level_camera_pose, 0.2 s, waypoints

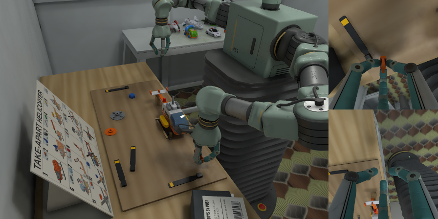R -8 527 1243, 0 100 0, 95 0 -30, 29, tips 0 -23 147, 20 11 146, -19 11 147. L 140 632 599, -1 100 0, -41 0 91, 13, tips 0 15 146, 13 -7 146, -11 -6 146. Base. Camera 686, 1 58 81, 100 -2 0
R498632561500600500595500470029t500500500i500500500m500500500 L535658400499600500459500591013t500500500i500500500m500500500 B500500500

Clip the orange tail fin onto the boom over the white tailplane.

L533644403499600499463501593000t500495498i494504497m505503497
